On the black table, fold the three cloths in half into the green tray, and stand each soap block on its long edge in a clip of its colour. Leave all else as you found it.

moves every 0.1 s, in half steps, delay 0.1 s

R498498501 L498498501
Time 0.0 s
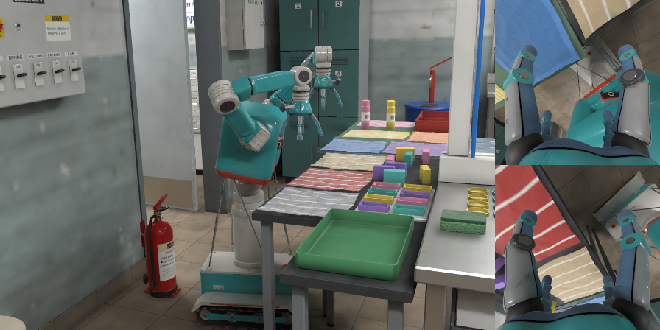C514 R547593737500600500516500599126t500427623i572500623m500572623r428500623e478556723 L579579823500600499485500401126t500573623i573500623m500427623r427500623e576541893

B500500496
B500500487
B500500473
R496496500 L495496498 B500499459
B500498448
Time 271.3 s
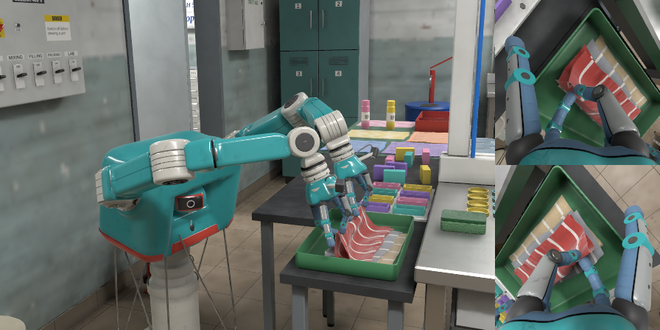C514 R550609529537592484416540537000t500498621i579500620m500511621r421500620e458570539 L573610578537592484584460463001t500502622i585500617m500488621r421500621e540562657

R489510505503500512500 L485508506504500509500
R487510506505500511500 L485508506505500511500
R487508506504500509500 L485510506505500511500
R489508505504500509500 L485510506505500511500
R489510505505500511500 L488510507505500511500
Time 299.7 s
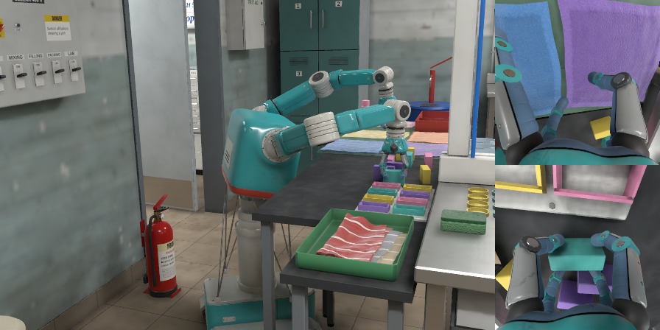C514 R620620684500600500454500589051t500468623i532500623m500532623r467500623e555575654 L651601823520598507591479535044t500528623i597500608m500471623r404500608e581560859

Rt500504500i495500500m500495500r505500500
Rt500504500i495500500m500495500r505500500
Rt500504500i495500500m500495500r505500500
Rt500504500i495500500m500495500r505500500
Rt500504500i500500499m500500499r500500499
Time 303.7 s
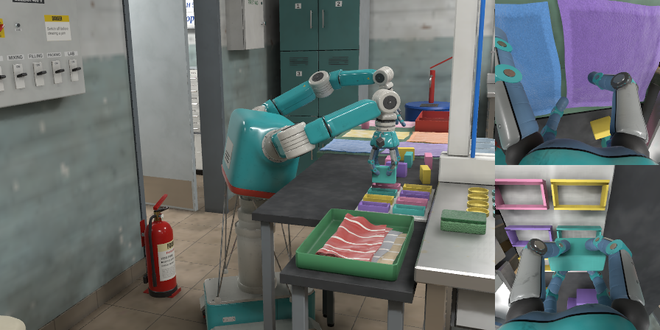C514 R602608647500600500462500593033t500478622i523500622m500524623r476500622e535582648 L651601823520598507591479535044t500528623i597500608m500471623r404500608e581560859

R495518502i459501469r541501468
R496512500i459501469r541501468
R498506501i459502469r541501468
Ri459502469r541502468
Ri459502469r541502468
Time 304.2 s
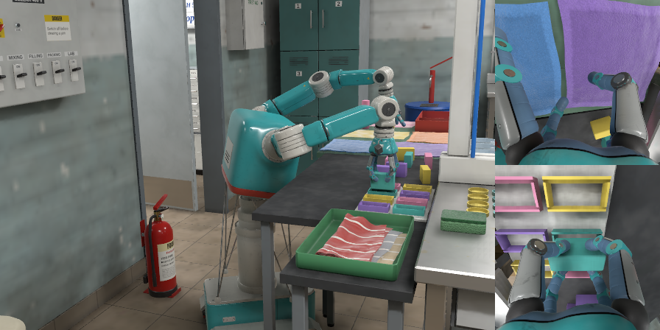C514 R601613648500600500463500593033t500478622i523500622m500524623r476500622e533583648 L651601823520598507591479535044t500528623i597500608m500471623r404500608e581560859

Ri459502469r541502468
Ri459502469r541502468
Ri459502469r541502468
R498498501i459502468m500458466r541502467
R498500501i459502468r541502467
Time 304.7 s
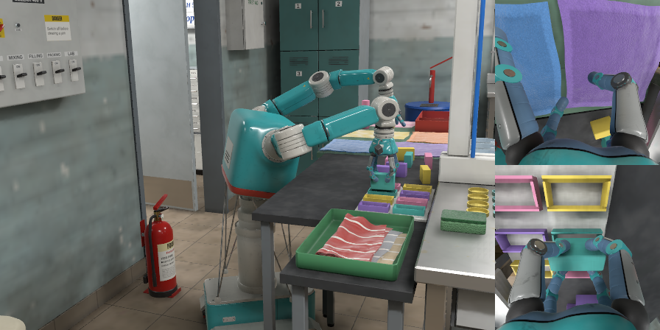C514 R601613648500600500463500593033t500478622i523500622m500524623r476500622e533583648 L651601823520598507591479535044t500528623i597500608m500471623r404500608e581560859

R497504499500502500500i459502468r541502467
R497508499i459502468r541502467
R498510501i459502468r541502467
R498508501i459502468r541502467
R497508499i459502468r541502467
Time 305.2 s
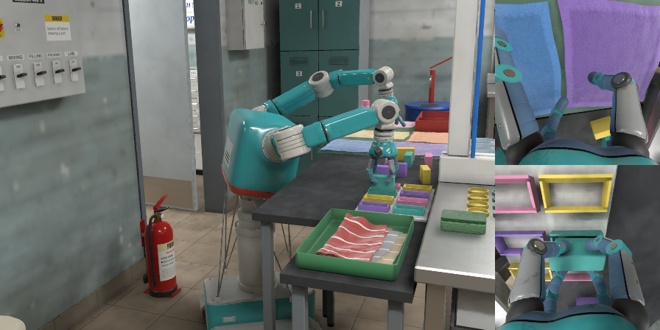C514 R601615648500600500464500593033t500478622i523500622m500524623r476500622e532583648 L651601823520598507591479535044t500528623i597500608m500471623r404500608e581560859

R498510501i459502469m500458467r541502468
R498508501i459502469r541502468
R498506501i459502469r541502468
Ri459502469r541502468
Ri459502469r541502468
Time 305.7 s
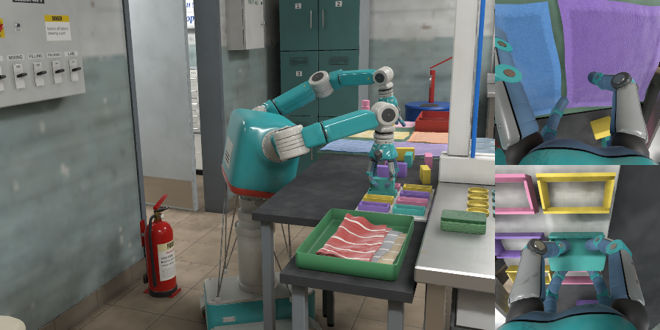C514 R601617648500600500464500593033t500478622i523500622m500524623r476500622e532583648 L651601823520598507591479535044t500528623i597500608m500471623r404500608e581560859

Ri459502468r541502467
Ri459502469r541502468
Ri459502469r541502468
R498502501i459503469r541502468
Ri459503469r541503468
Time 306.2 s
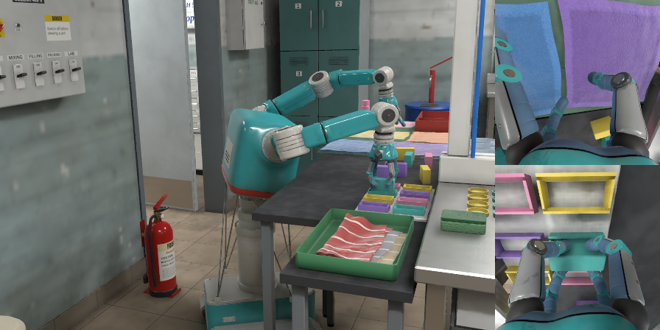C514 R601617648500600500464500593033t500478622i523500622m500524623r476500622e532583648 L651601823520598507591479535044t500528623i597500608m500471623r404500608e581560859

R498504501i459503469m500458466r541503468
Ri459503468r541503467
Ri459503469r541503468
Ri459503469r541503468
Ri459503469r541503468
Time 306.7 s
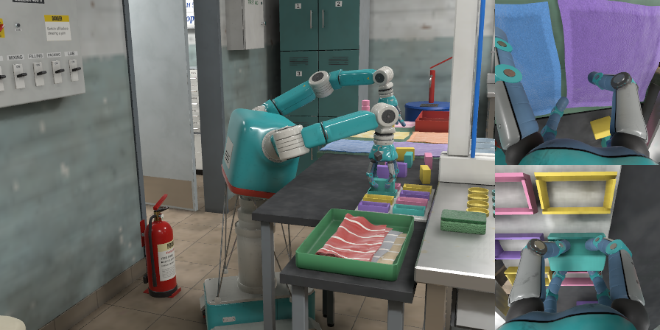C514 R601618648500600500464500593033t500478622i523500622m500524622r476500622e532583648 L651601823520598507591479535044t500528623i597500608m500471623r404500608e581560859

Ri459503469r541503468
Ri459503469r541503468
R498502501i459503469r541503468
Ri459503469r541503468
R498504501i459503469r541503468
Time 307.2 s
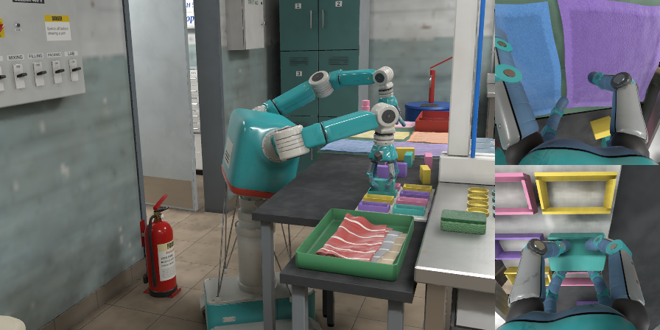C514 R601618648500600500464500593033t500478622i523500622m500524622r476500622e532583648 L651601823520598507591479535044t500528623i597500608m500471623r404500608e581560859

Rt500527483i459503469r541503468
Ri459503469r541503468
Ri459503469r541503468
Ri459503469r541503468
Ri459503469r541503468
Ri459503469r541503468
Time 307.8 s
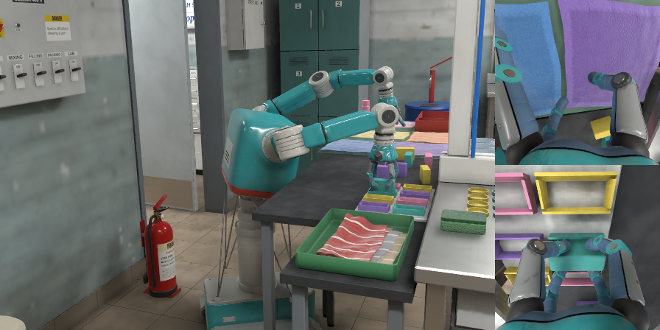C514 R601618648500600500464500593033t500477622i523500622m500524622r476500622e532583648 L651601823520598507591479535044t500528623i597500608m500471623r404500608e581560859

R498506501i459503469r541503467
Ri459503469r541503467
R498508501i459503469r541503467
Ri459503469r541503467
R496510502i459503469m500458465r541503467
Ri459503469r541503468
Ri459503469m500458467r541503468
Ri459503469r541503468
Ri459503469r541503468
Ri459503469r541503468
Ri459503469r541503467
Ri459503469r541503467
R498512501i459503469r541503467
Ri459503469r541503467
R498514501i459503469r541503467
Ri459503469r541503467
R498516501t500528481i459500468r541500468
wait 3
R498518501500500500500
hold
R498520501
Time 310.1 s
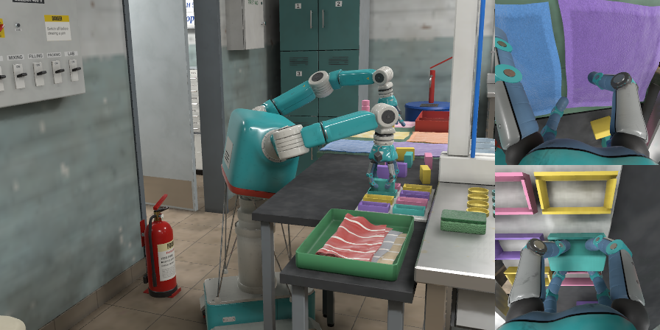C514 R601618648500600500464500593033t500478621i523500622m500524622r476500622e531583648 L651601823520598507591479535044t500528623i597500608m500471623r404500608e581560859

hold
hold
R498522501
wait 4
R497522499
hold
R497524499
hold
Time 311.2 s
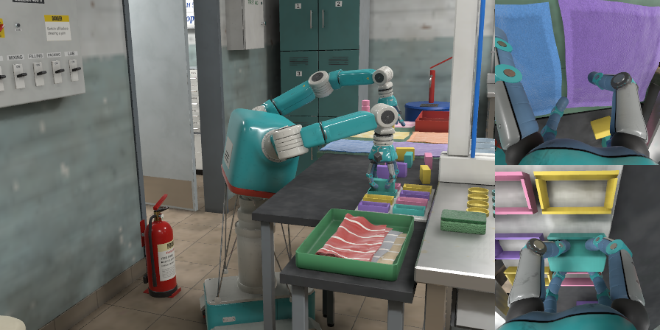C514 R601618648501600500463500593033t500478621i523500622m500524622r476500622e531583648 L651601823520598507591479535044t500528623i597500608m500471623r404500608e581560859

R497526499
hold
hold
hold
R497528499
hold
R497530499
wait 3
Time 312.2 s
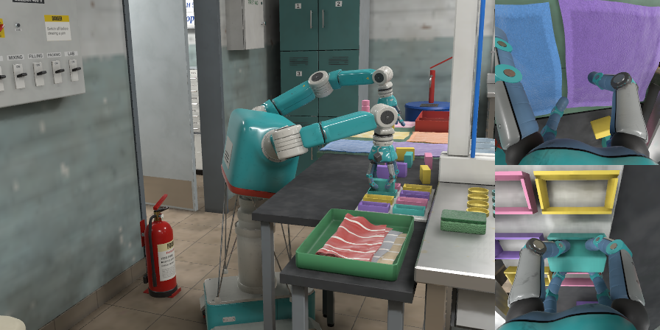C514 R601619648501600500463500593033t500478621i524500622m500524622r476500622e531583648 L651601824520598507591479535044t500528623i597500608m500471623r404500608e581560859

R497532499
hold
R497534499
hold
R497534499
R497536499
L503498497
R503502497500500500500 L503500497
hold
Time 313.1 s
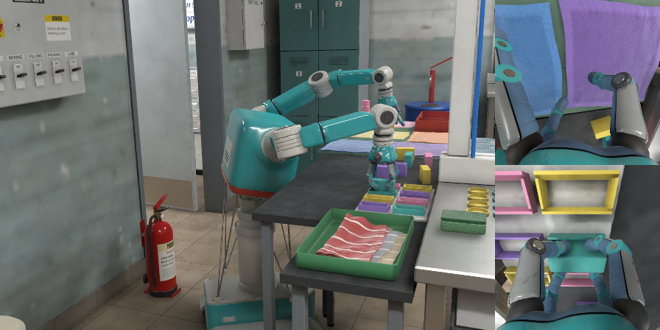C514 R601619648502600500463501593032t500478621i524500622m500524622r476500622e531583648 L651601824520598507591479535044t500528623i597500608m500471623r404500608e581560858

hold
hold
hold
R499502498
R497502499
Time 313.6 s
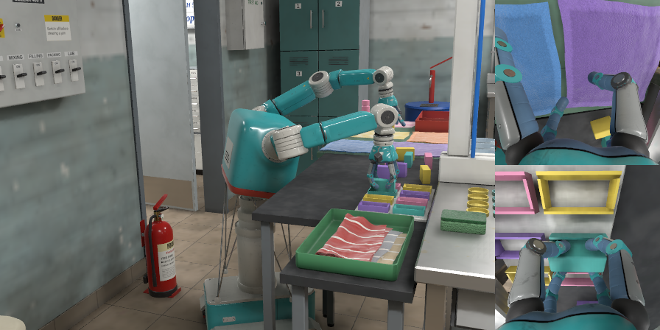C514 R602618648502600500463500593032t500478621i523500622m500524622r476500622e531583648 L651601823520598507591479535044t500528623i597500608m500471623r404500608e581560859

R497500499499502503500
hold
R496500500499500503500
R496498500
hold
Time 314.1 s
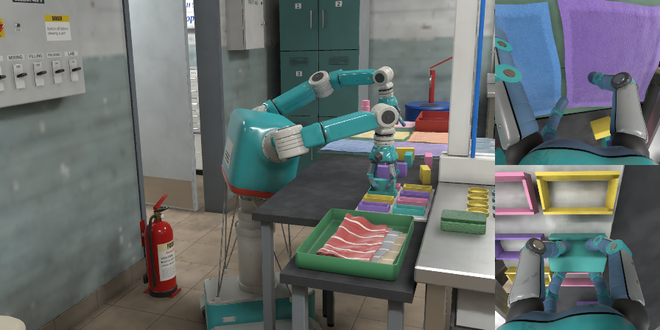C514 R602618648501600500463500593032t500478621i523500622m500524622r476500622e531583648 L651601823520598507591479535044t500528623i597500608m500471623r404500608e581560859

hold
hold
hold
R497496499
hold
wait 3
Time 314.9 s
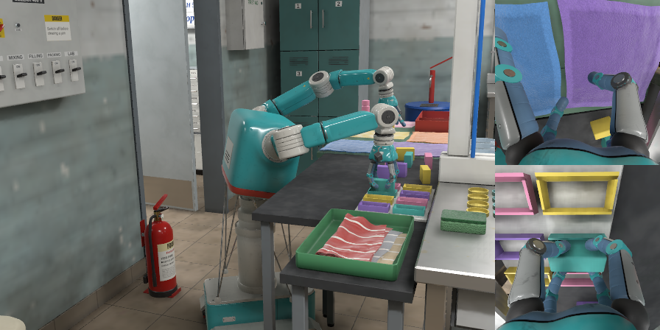C514 R601618648500600500463500593032t500478621i523500622m500524622r476500622e531583648 L651601823520598507591479535044t500528623i597500608m500471623r404500608e581560859

R498494501
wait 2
R498496501t500515493i476500488m500475487r524500488
Rt500501500i499500500m500499500r501500500
Rt500499500i501500500m500501500r499500500
Rt500498500i503500500m500503500r498500500
Rt500497500i503500500m500503500r497500500
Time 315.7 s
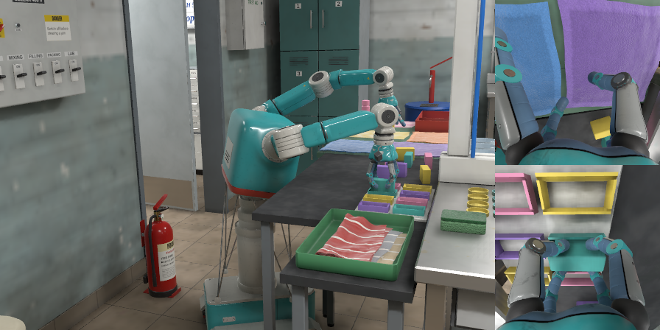C514 R601618648500600500463500593037t500475621i525500623m500526623r474500623e531583648 L651601823520598507591479535044t500528623i597500608m500471623r404500608e581560859

Rt500491500i510500500m500510500r491500500
Rt500487501i512500500m500512500r488500500
Rt500490501m500509500r491500500
Rt500496501i505500500m500504500
Rt500500501i501500500r499500500
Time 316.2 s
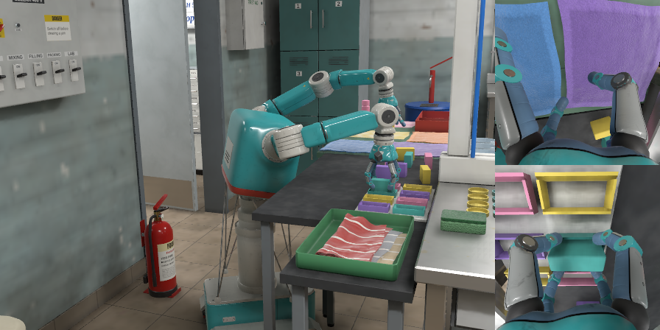C514 R601618648500600500463500593060t500463622i537500623m500537623r463500623e531583648 L651601823520598507591479535044t500528623i597500608m500471623r404500608e581560859

hold
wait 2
R497490499
R497478499
R500464500
R499456503
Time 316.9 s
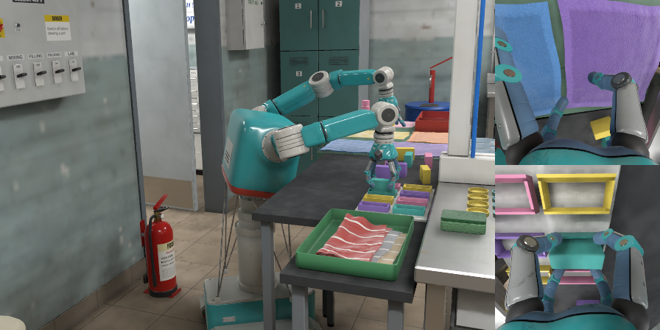C514 R601616647500600500463500593060t500464623i537500623m500537623r463500623e532582648 L651601823520598507591479535044t500528623i597500608m500471623r404500608e581560859

R502454510
R506458524
R512472547
R514484568
R517492578
